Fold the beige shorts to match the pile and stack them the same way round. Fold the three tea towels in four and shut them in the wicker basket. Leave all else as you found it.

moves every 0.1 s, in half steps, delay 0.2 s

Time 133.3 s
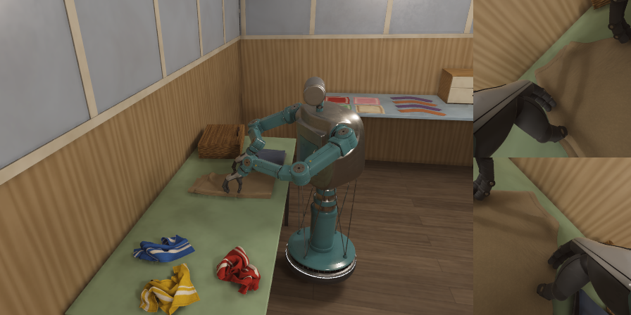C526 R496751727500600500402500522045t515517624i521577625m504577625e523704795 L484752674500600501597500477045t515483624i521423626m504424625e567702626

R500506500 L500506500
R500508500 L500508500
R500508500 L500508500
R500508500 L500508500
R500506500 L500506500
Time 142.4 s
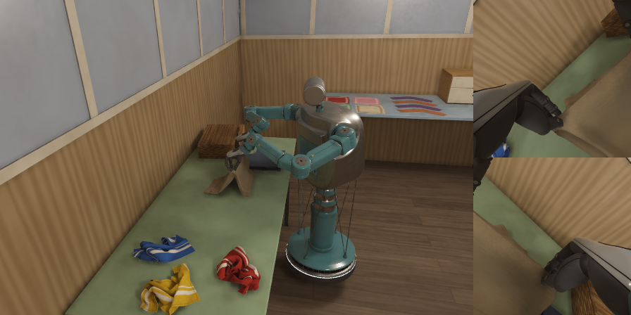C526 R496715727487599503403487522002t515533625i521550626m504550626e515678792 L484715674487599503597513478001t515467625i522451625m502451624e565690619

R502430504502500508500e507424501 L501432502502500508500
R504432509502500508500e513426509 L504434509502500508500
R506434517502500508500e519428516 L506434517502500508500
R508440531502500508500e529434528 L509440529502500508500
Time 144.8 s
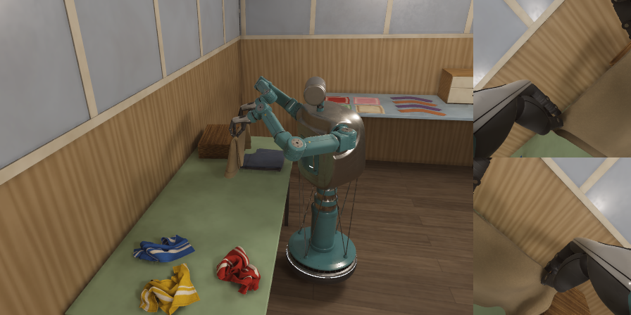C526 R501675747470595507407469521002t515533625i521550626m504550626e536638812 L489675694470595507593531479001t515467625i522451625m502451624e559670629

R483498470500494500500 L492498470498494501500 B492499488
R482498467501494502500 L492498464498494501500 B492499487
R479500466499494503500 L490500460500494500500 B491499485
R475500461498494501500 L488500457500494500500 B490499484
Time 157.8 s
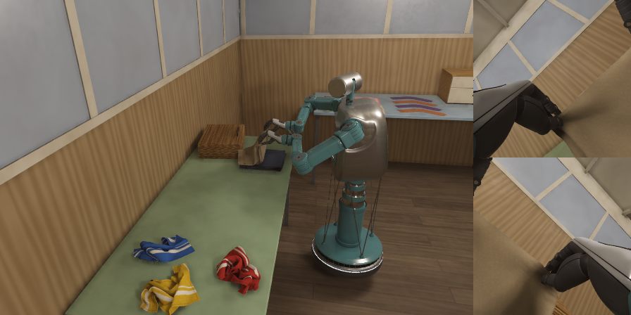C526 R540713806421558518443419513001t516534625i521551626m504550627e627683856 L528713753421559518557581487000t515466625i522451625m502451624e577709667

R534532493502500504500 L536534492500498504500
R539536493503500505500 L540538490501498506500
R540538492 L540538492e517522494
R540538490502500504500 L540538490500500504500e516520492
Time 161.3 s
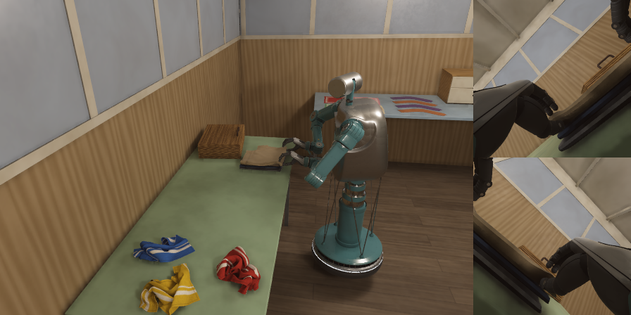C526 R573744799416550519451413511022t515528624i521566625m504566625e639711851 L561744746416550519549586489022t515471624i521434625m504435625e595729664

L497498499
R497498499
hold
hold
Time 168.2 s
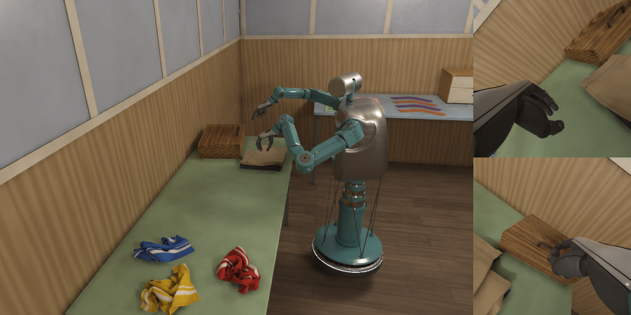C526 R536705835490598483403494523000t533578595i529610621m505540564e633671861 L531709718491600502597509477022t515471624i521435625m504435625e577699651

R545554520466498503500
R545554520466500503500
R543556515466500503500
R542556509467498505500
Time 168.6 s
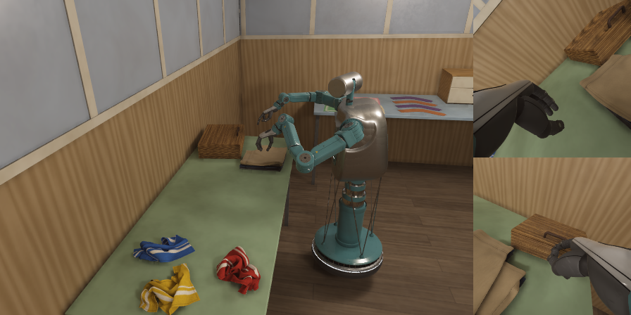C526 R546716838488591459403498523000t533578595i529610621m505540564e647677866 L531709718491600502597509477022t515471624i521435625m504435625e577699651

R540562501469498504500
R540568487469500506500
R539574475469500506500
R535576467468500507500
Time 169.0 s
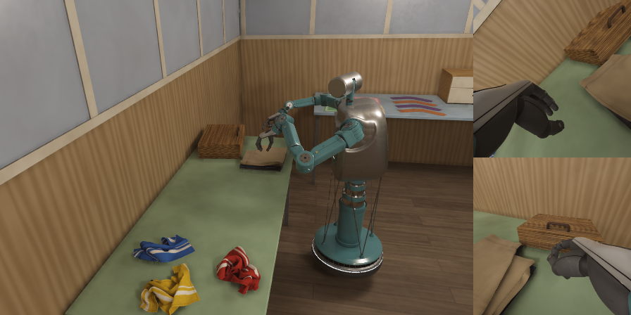C526 R555728839486578439402500522000t533578595i529610621m505540564e657682868 L531709718491600502597509477022t515471624i521435625m504435625e577699651

R535578466469500508500
R535578463470500508500
R531568467474500506500
R525554473478500504500e516562479
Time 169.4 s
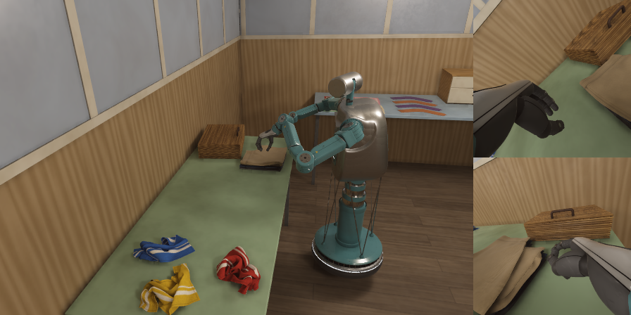C526 R563744833483561423402500522000t533578595i529610621m505540564e662691867 L531709718491600502597509477022t515471624i521435625m504435625e577699651

R516534483486500502500e514548482
R507516492e506522490
hold
hold
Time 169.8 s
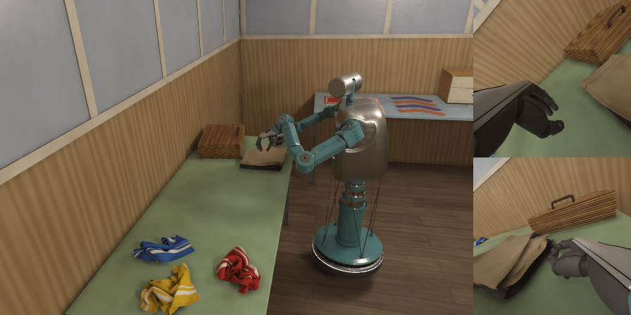C526 R568755827481548414403501522000t533578595i529610621m505540564e666703863 L531709718491600502597509477022t515471624i521435625m504435625e577699651

hold
R500500500
Rt502498503
Rt510482515
Rt512473520
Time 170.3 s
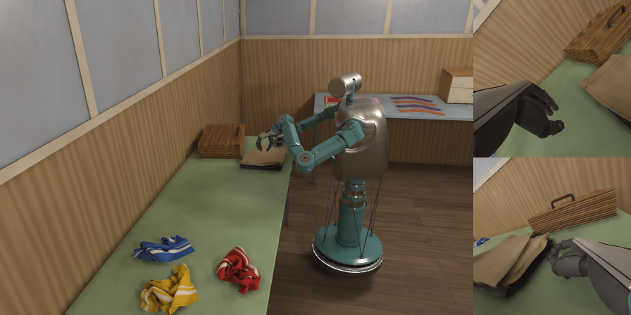C526 R568755827481547414402501522000t533578595i529610621m505540564e666704862 L531709718491600502597509477022t515471624i521435625m504435625e577699651

Rt513474516
Rt514470512
Rt514463508
Rt514462504
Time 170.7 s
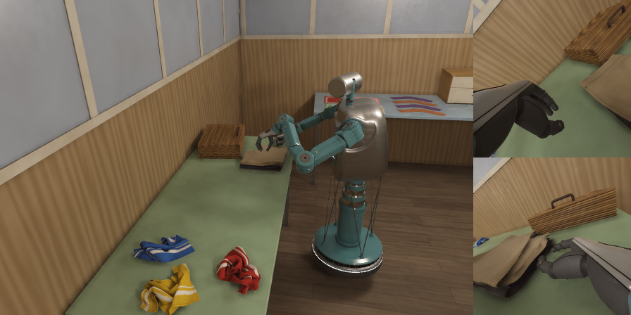C526 R568755827481547414402501522007t546553614i529610621m505540564e666704862 L531709718491600502597509477022t515471624i521435625m504435625e577699651

Rt514463498
Rt513468492
Rt513476490
Rt513484489
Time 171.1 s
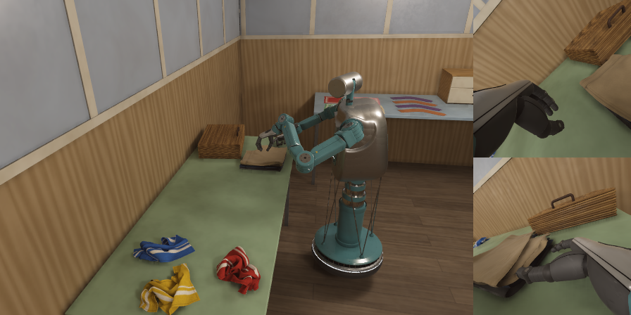C526 R568755827481547414402501522050t563510619i529610621m505540564e666704862 L531709718491600502597509477022t515471624i521435625m504435625e577699651

Rt512493491
Rt513499490
Rt514502490
R500502496t513503490
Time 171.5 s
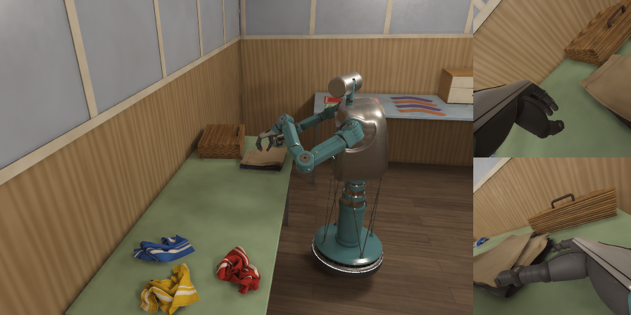C526 R568755827481547414402501522070t579490606i529610621m505540564e666704862 L531709718491600502597509477022t515471624i521435625m504435625e577699651

R497502490t510503492
R496504482499500503500t511504489
R495504480t511505488e501518493
R494504478t510505489e502518490
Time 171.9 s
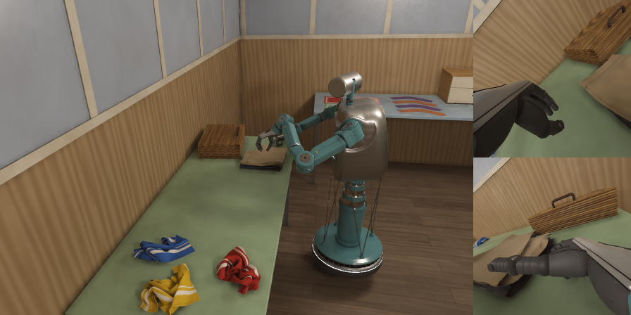C526 R568755825481547414402501522066t593494595i529610621m505540564e666704862 L531709718491600502597509477022t515471624i521435625m504435625e577699651

R494502478t507504492e501514493
R494498478t505503494
R494500478t506503492
R494496478t506504492
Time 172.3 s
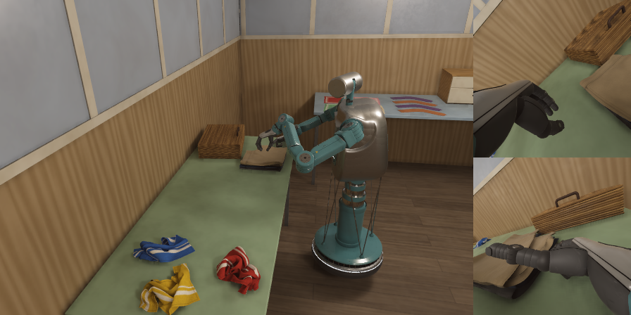C526 R567756821480547414402500522061t605499582i529610621m505540564e666707861 L531709718491600502597509477022t515471624i521435625m504435625e577699651

R495496476t506504491
R496496482t507506487e501510493
R498498486t506506488
R498498492
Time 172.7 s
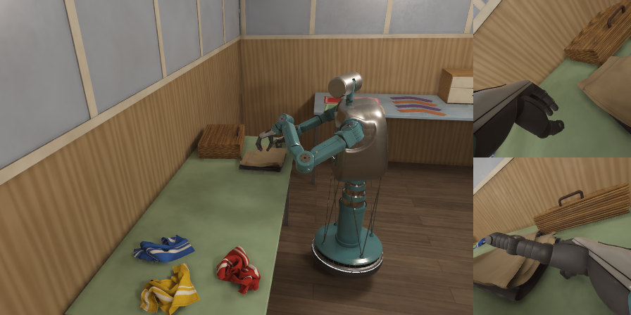C526 R566755816480547414403500523056t612504572i528610621m505540564e665708861 L531709718491600502597509477022t515471624i521435625m504435625e577699651

R499500494
hold
hold
hold
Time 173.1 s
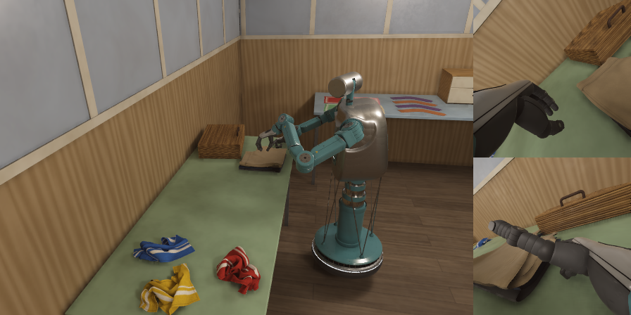C526 R565755815480547414403500523051t617509562i528610621m505540564e665709860 L531709718491600502597509477022t515471624i521435625m504435625e577699651

R500498500
R500492500
R499488498
R500486496
R498486492
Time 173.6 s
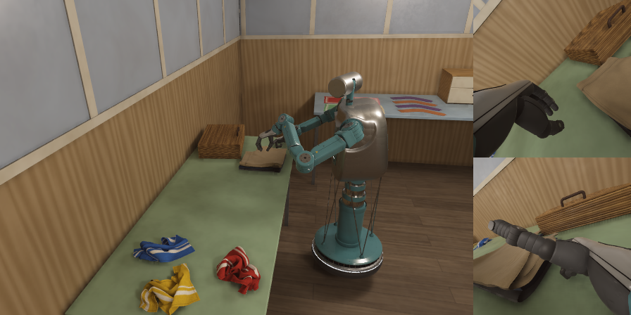C526 R565754815480547414403500522051t617509562i529610621m505540564e665709860 L531709718491600502597509477022t515471624i521435625m504435625e577699651

R497486488
R496488487
R498490486
R498492486
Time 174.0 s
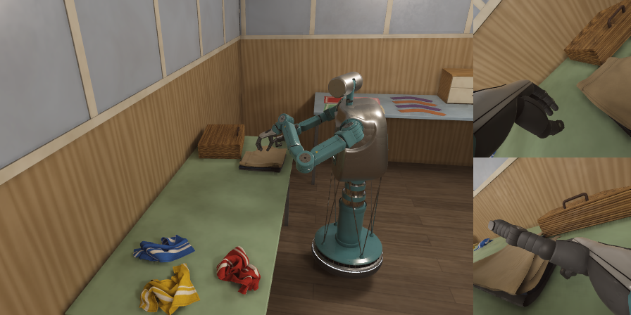C526 R565751813480547414403500522051t617509562i529610621m505540564e665707861 L531709718491600502597509477022t515471624i521435625m504435625e577699651

R497492484
R496494482
R494496483
R496498482
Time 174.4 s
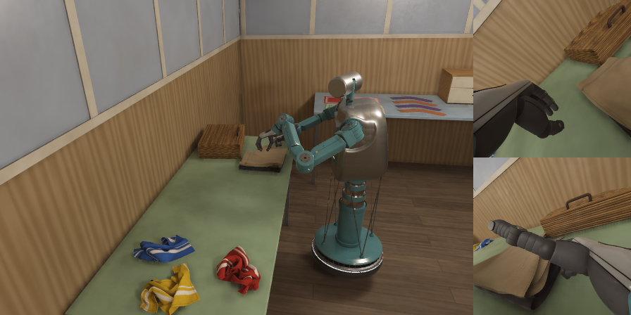C526 R564749810480547414402500522051t617509562i529610621m505540564e664705861 L531709718491600502597509477022t515471624i521435625m504435625e577699651

R497496484
R496496487
R497498490
hold
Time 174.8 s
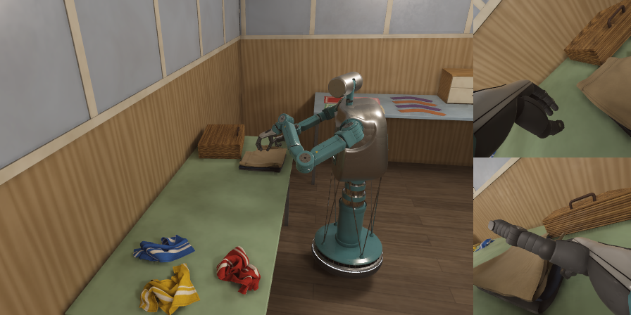C526 R563748806480547414403500522051t617509562i529610621m505540564e662705862 L531709718491600502597509477022t515471624i521435625m504435625e577699651

hold
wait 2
R496500500
R490500503
R483502506
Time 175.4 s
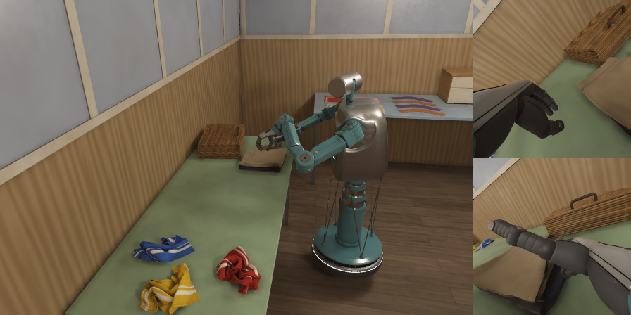C526 R563748805480547414403500522051t617509562i529610621m505540564e662705862 L531709718491600502597509477022t515471624i521435625m504435625e577699651

R477502509
R476500509
R476500509
R476500509
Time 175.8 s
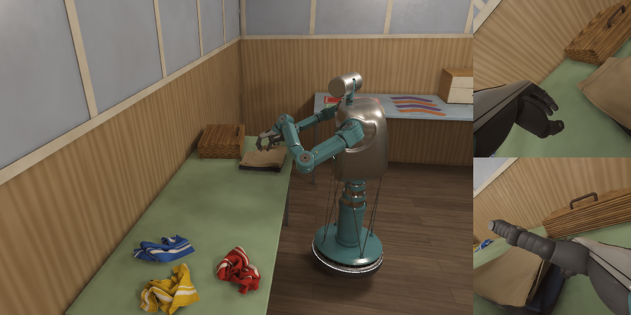C526 R559748806480547414402500522051t617509562i529609621m505540564e659706861 L531709718491600502597509477022t515471624i521435625m504435625e577699651

R476500509
R478502510
R480502514
R480502514
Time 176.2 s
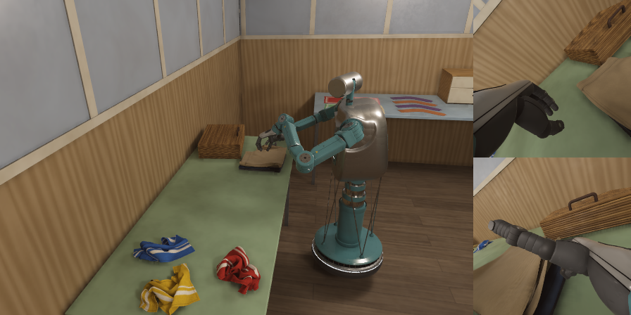C526 R554749808481547414402500522051t617509562i529609621m505540564e655708859 L531709718491600502597509477022t515471624i521435625m504435625e577699651

R478500515
R480500514
R481502516
R484502512e486498498
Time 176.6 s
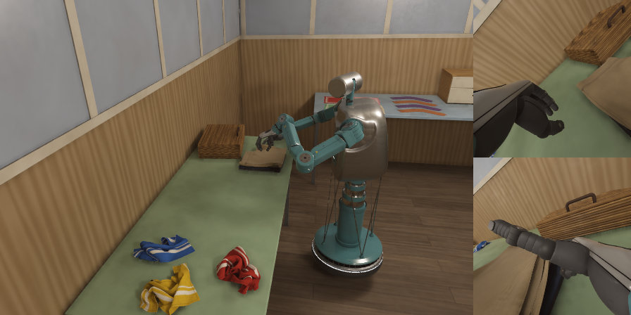C526 R550749811480547414402500522051t617509562i529609621m505540564e652709857 L531709718491600502597509477022t515471624i521435625m504435625e577699651

R488500508
R494500505
hold
hold
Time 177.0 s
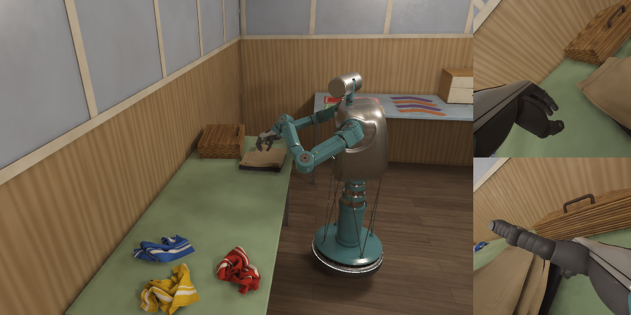C526 R547749814480547414402500522051t617509562i529609621m505540564e649709857 L531709718491600502597509477022t515471624i521435625m504435625e577699651

hold
R495504513
R491506527
R486506544
R483502557
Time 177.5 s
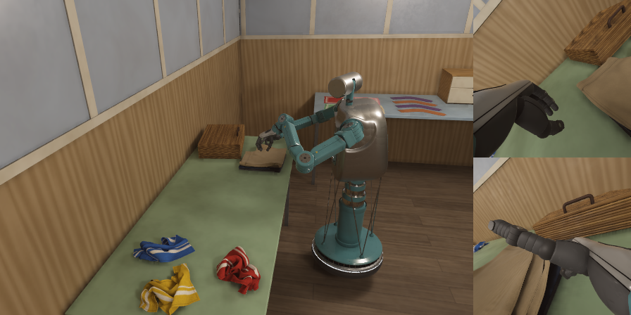C526 R546749815480547414402500522051t617509562i529609621m505540564e649710856 L531709718491600502597509477022t515471624i521435625m504435625e577699651

R486494562
R489484556503500501500
R492468535513502498500
R497472512514504498500
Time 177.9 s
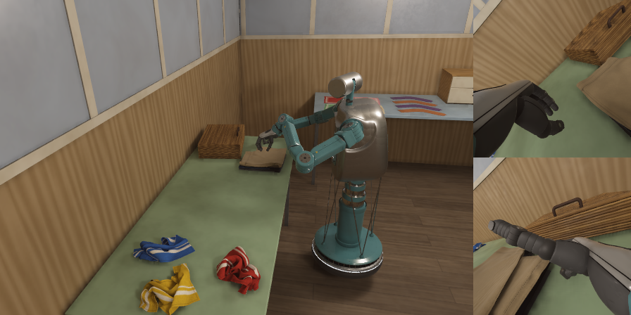C526 R543750826480547414402500522051t617509562i529609621m505540564e645710854 L531709718491600502597509477022t515471624i521435625m504435625e577699651

R501486502
R500498500
hold
hold
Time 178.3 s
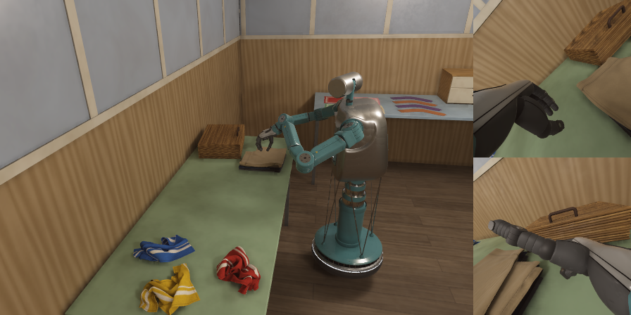C526 R542745830479553417403499524051t617509562i529610621m505540564e645706857 L531709718491600502597509477022t515471624i521435625m504435625e577699651

Rt491492516i498500501m500499506
Rt468482540i496498502m500502528
Rt438479553i494497502m499526553
Rt411486545i494496502m499559553
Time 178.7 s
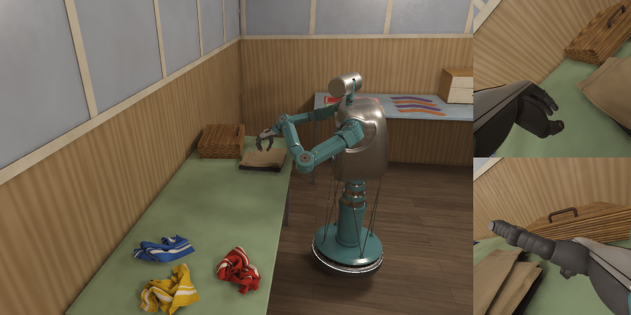C526 R542745830479553417403499524052t616508564i529610621m505540565e645706857 L531709718491600502597509477022t515471624i521435625m504435625e577699651

Rt430495525m499557534
Rm500539510
Rm500521500
Rt492500500
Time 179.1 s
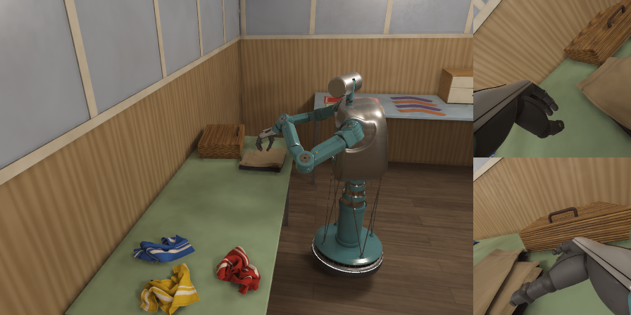C526 R542745830479553417403499524089t545486620i522607624m504574622e645706857 L531709718491600502597509477022t515471624i521435625m504435625e577699651

Rt495500500
hold
hold
hold
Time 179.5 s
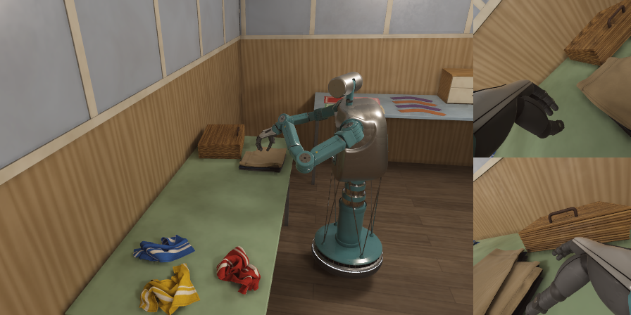C526 R542745830479553417403499524096t517487623i521606624m504606625e645706857 L531709718491600502597509477022t515471624i521435625m504435625e577699651

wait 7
R501490497506500499500t500508501i500493501m500497500
R501476493515502499500t500514501i500487501m500491500
R501460488522504500500t500516501i500484501m500487500
R499450485529504501500t499514500i500487500m500487500
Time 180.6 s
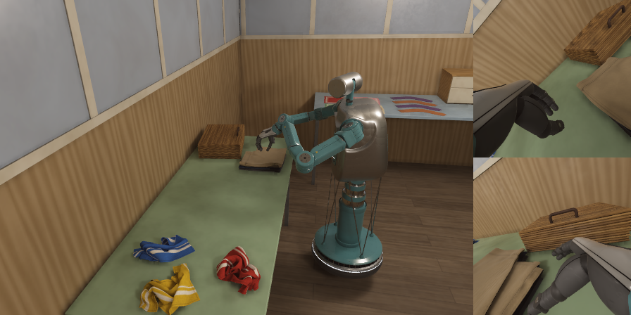C526 R542744830480555419403499524096t516491624i521602625m504605625e646705858 L531709718491600502597509477022t515471624i521435625m504435625e577699651

R500446482531502501500t499514500i500487500m500488500
R500446482531502501500t500506500i500494500m500488500
R502446481531504501500t500506500i500494500m500489500
R502446481531504501500t500504500m500499500
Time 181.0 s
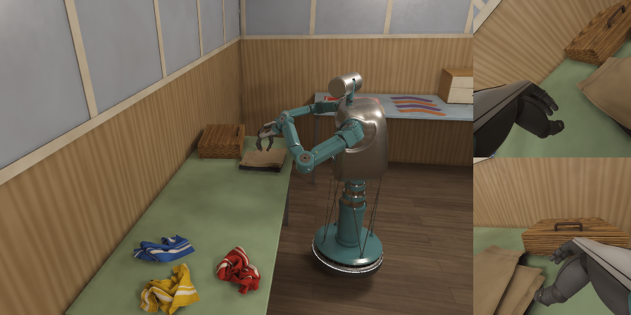C526 R542734827477571433403493525062t515509624i521584625m504589625e647694863 L531709718491600502597509477022t515471624i521435625m504435625e577699651

R501450475531504501500t501517498i500489499m500498499
R500454467532504502500t500502500i500498500m500497500e485474501
R498458454531502505500t501511499i500492499m500493499
R498462445530500508500t500494501i500504501m500497501
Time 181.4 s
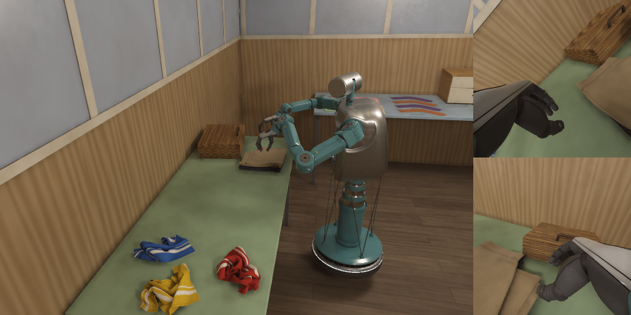C526 R543723823475584452404486525046t515519624i521577625m504583625e647685865 L531709718491600502597509477022t515471624i521435625m504435625e577699651

R499464438530498508500
R500466436532500507500
R501466433532500507500
R500466431530500508500
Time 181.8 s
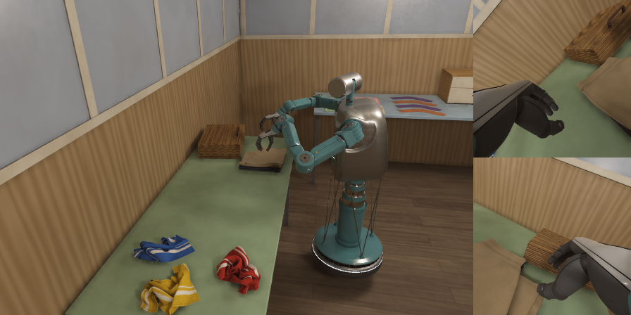C526 R543716812470591472405476521047t516517624i521579626m504579625e641683863 L531709718491600502597509477022t515471624i521435625m504435625e577699651

R500468431530498508500
R502470435529498506500e437482461
R503476445524500504500
R502482462520500504500
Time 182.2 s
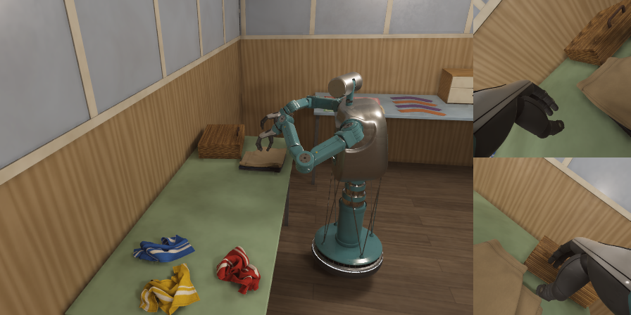C526 R543709798465593493407466514049t515515624i521579626m504579626e629682857 L531709718491600502597509477022t515471624i521435625m504435625e577699651

R501492479
R499496494
R500500500
hold
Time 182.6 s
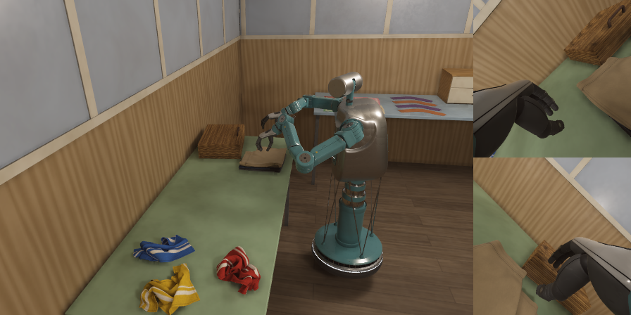C526 R543705792463593504408462510049t515515624i521579626m504579626e620679851 L531709718491600502597509477022t515471624i521435625m504435625e577699651

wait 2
B502498500
B509492500
B519483500
B529475500
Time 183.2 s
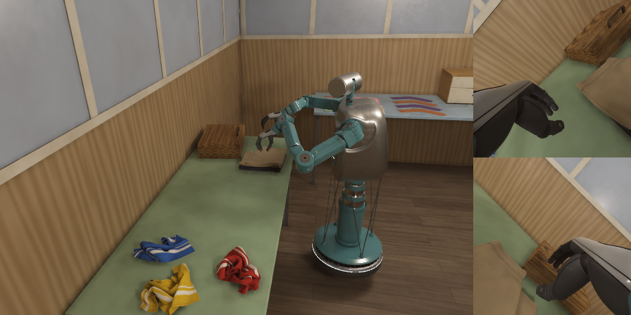C526 R543705792463593504408462510049t515515624i521579626m504579626e620679851 L531709719491600502597509477022t515471624i521435625m504435625e577699651

B537469500
B542464500
B545461500
B546461500
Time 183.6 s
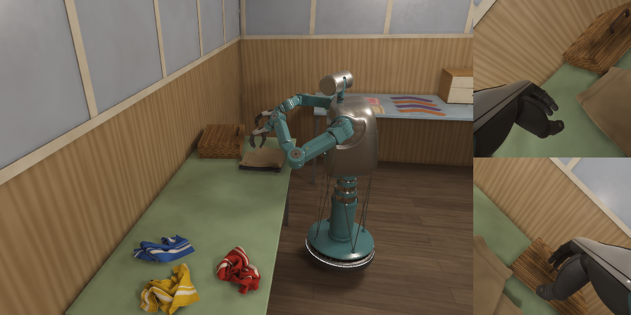C526 R533705804463593504408462510049t515515624i521579626m504579626e610679864 L521709731491600502597509477022t515471624i521435625m504435625e567699663

B544463500
B540466500
B534471500
B526478500
